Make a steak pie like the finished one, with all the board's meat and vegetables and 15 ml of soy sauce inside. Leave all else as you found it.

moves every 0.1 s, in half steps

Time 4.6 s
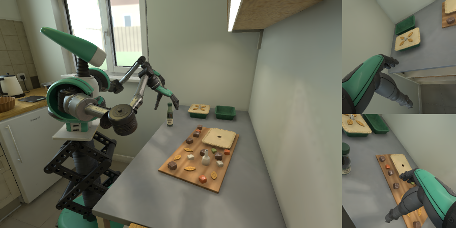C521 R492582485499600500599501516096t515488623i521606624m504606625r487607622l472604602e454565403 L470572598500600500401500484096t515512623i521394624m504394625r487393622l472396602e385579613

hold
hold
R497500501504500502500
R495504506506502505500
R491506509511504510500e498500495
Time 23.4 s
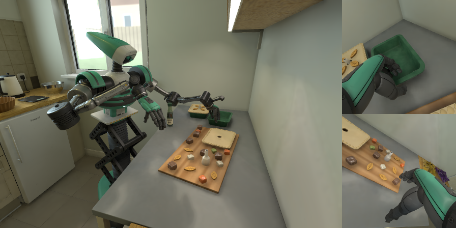C521 R480589447501600502583500444096t515489623i521605625m504605625r487606622l472604603e387568421 L583620535525596486453500412036t515479624i521428626m504427625r487427621l473425609e505597582

R503512547522498487500t500511501i500488501m500488500r500488500l500492504 L500436500i500497500
R505516556529498483500t500513500i500488500m500488500r500488500 L497432501500504500500t500502500i500498500m500498500r500498500l500498500
R507518562531498480500t500504500i500499500m500499500r500494500l501495502 L496442500502516501500t500507500i500493500m500493500r500493500l500493500
R507520562531498480500t500515501i500493501m500496500r500494500l501494503 L494458499504526502500t500511500i500490500m500490500r500490500l500490500
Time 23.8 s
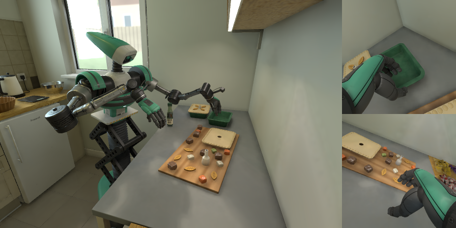C521 R481592459513597522584501445073t515503624i521590626m504592625r488591622l472595607e383572421 L582607535525596485448500414044t515483624i521423625m504423625r487422621l472420610e508593582

R506520564531498480500t500503500i500497500m500496500r500497500 L492470498505532503500
R507520566531498480500t500510500i500495500m500496500 L489476499505536503500
R509522567531498480500t501519498i500491500m500494500 L489478499504536504500
R509522567531498480500t500498500i500501500m500499500 L489476499504534504500e504490531
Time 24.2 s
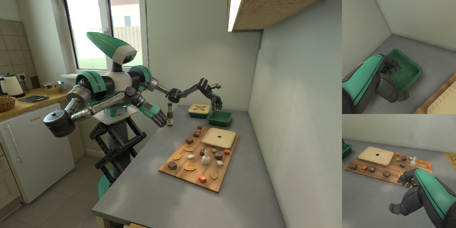C521 R483596474527586543584500446057t515514625i521585626m504588625r488588622l473588609e379579423 L580601534518597483428502430062t514492624i521415625m504415625r487414621l472412609e508591587

R508522569532496481500t500492500i500502500m500499500 L490478497505536503500
R509524572532496481500 L490478497505536503500
R509524574530498481500e497542519 L489476499504536504500
R509526576530498481500 L491476500504534504500
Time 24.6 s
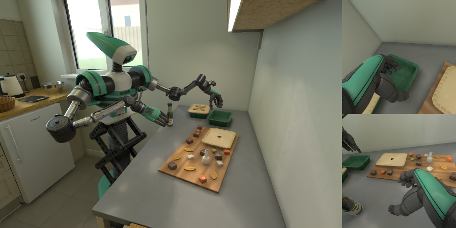C521 R486601490537569562585500448065t515507625i521587626m504587625r488588622l473588609e377587427 L578596534511598484412502452062t514492624i521415625m504415625r487414621l472412609e509589593

R510526577532498481500 L492478498503534504500
R509528579532498481500 L490478497504534504500
R510532581531498482500 L490478497505536503500
R512536582531498482500 L489476499504536500500
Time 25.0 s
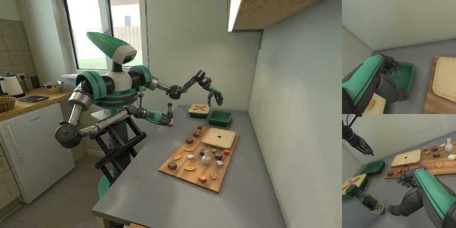C521 R488606508544547577586501450065t515507625i521587626m504587625r488588622l473588609e377602436 L575591533504599485403501477062t514492624i521415625m504415625r487414621l472412609e509587597

R511542580530498481500 L489476499504536500500
R509544574526498484500 L487478498504534500500
R507538557520498488500 L488478496505534498500
R503530538513500491500 L490476497505534498500
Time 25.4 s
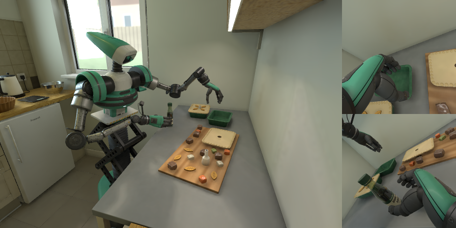C521 R491614524547526584587500451065t515507625i521587626m504587625r488588622l473588609e375617452 L573586533501599489400501504062t514492624i521415625m504415625r487414621l472412609e509585600

R503516517 L490476497505536498500
R500504504503500499500 L487478498505536498500
L488478496505534498500
L490476497505534498500
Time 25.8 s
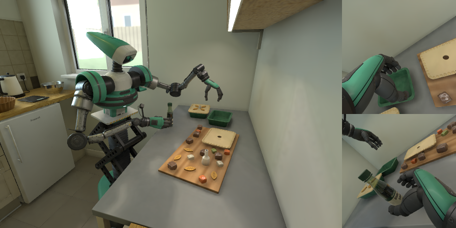C521 R491616526548522585587500451065t515507625i521587626m504587625r488588622l473588609e374619456 L570582532500600493405502530062t514492624i521415625m504415625r487414621l472412609e510583602

L490476497505536498500
L487478498505534498500
L487480498505532498500
L490482497504530500500
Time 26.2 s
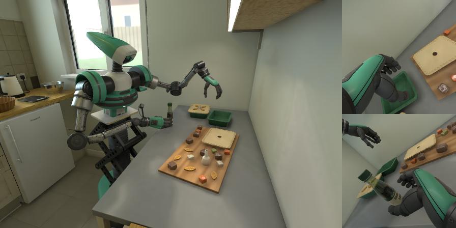C521 R491616526548522585587500451065t515507625i521587626m504587625r488588622l473588609e374619456 L568577532500600498416501554062t514492624i521415625m504415625r487414621l472412609e511581602

L495484497504524500500
L496488498503516499500
L496494500
L497498501500502500500
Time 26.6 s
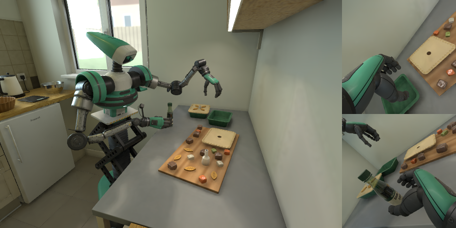C521 R491616526548522585587500451065t515507625i521587626m504587625r488588622l473588609e374619456 L567574532500600500424500564062t514492624i521415625m504415625r487414621l472412609e511579602

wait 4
L500500500
hold
hold
R516498513i500502500r500498500l499500500
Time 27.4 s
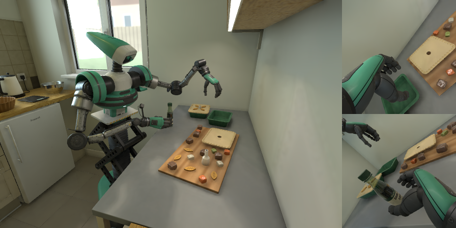C521 R491616526548522585587500451065t515507625i521587626m504587625r488588622l473588609e374619456 L567575532500600500424500565062t514492624i521415625m504415625r487414621l472412609e511579602

R530496524t500506500i500499500m500498500r500495500l499496500e538512517
R536498534t500502500i500500499r500498500l499501500e544516524 L500500500
R535502538t500504500i500498500m500495500r500497500l500500499e540518532
R528506541i500497500e535518538
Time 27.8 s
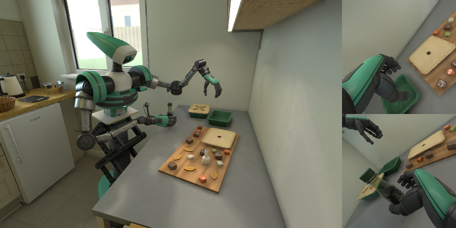C521 R499616534548522585587500451060t515510625i521587626m504584625r488584622l473586610e382622461 L567575532500600500424500565062t514492624i521415625m504415625r487414621l472412609e511579602

R524508541t500505500m500499500l500499499
R523510543t501518498i500491499m500497499l500499500
R523510543t502529494i500485498m500493498
R523510543t499496500i500499500m500499500 L500500500
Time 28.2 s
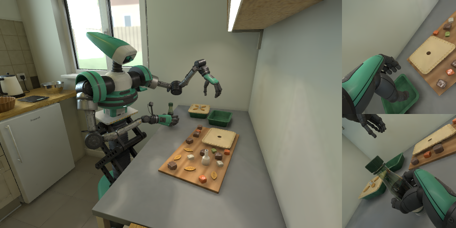C521 R504618543548522585587500451031t517530622i521575624m504578624r488583622l473585610e388625470 L567575532500600500424500565062t514492624i521415625m504415625r487414621l472412609e511579602

R524510541t499484501m500502501
R521510538t498480502
R517508529t500491500
R508504515t500498500
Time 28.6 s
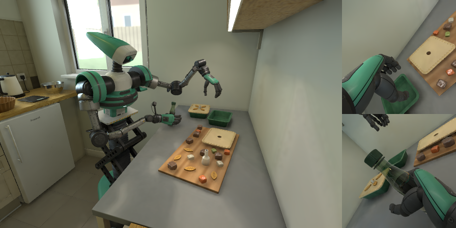C521 R509620551548522585587500451056t515511624i521582626m504582625r488583622l473585610e393627478 L567575532500600500424500565062t514492624i521415625m504415625r487414621l472412609e511579602

hold
Rt500501500
R500498500t500504500i500497500m500497500r500497500l500499500
Rt500506500i500495500m500495500r500495500l500497500
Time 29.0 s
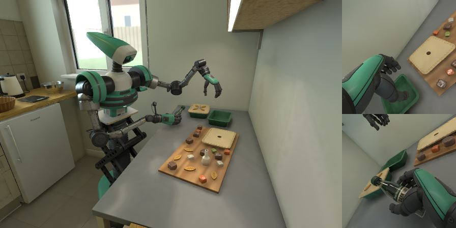C521 R509620551548522585587500451053t515512624i521581626m504581625r488582622l473584610e393627479 L567575532500600500424500565062t514492624i521415625m504415625r487414621l472412609e511579602

Ri500501500m500495500r500495500
Rt500505500m500495500r500495500l500497500
Rt500504500m500495500r500495500l500497500
Rt500504500m500495500r500495500
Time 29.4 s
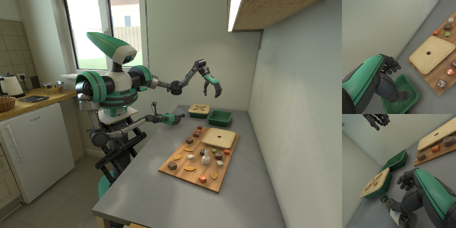C521 R509620551548522585587500451045t515518624i521583626m504574625r488575622l473580610e393627479 L567575532500600500424500565062t514492624i521415625m504415625r487414621l472412609e511579602

Rt500503500m500495500r500495500l500497500
Rt500503500m500495500r500495500l500497500
Rt500503500m500495500r500495500
Rt500503500m500495500r500495500l500497500
